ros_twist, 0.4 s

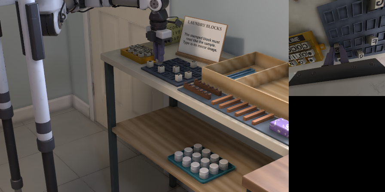R 678 -87 40, 0 0 -100, -8 -100 0, 18. Base. Camera -502 -1459 690, 57 71 -41, 77 -63 -2

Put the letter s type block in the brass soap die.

twist: {linear: {x: 0.000, y: -0.001, z: 0.029}, angular: {x: 0.00, y: 0.00, z: 0.00}}
gripper: {position: 0.000}
cmd_vel: {linear: {x: 0.000, y: 0.000}, angular: {z: 0.000}}
